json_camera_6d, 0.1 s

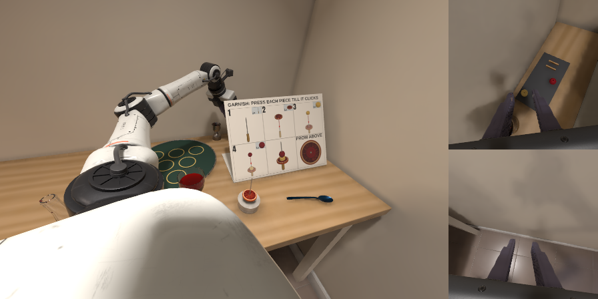R 506 287 -23, 39 68 62, 30 54 -79, 34. L 31 -169 770, 32 45 84, 79 36 -50, 37. Base. Head 63 34. Camera 422, 0 -83 -56
{"right": {"position": [0.506, 0.287, -0.023], "rotation": [0.870, -0.494, 0.000, 0.304, 0.536, -0.787], "gripper": 0.034}, "left": {"position": [0.031, -0.169, 0.770], "rotation": [0.525, -0.817, 0.236, 0.789, 0.364, -0.495], "gripper": 0.037}, "base": [0.000, 0.000, 0.000], "head": [1.100, 0.599]}

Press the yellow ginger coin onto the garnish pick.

{"right": {"position": [0.506, 0.287, -0.023], "rotation": [0.870, -0.493, 0.000, 0.304, 0.536, -0.788], "gripper": 0.034}, "left": {"position": [0.033, -0.142, 0.796], "rotation": [0.537, -0.806, 0.250, 0.778, 0.359, -0.516], "gripper": 0.037}, "base": [0.000, 0.000, 0.000], "head": [1.099, 0.599]}
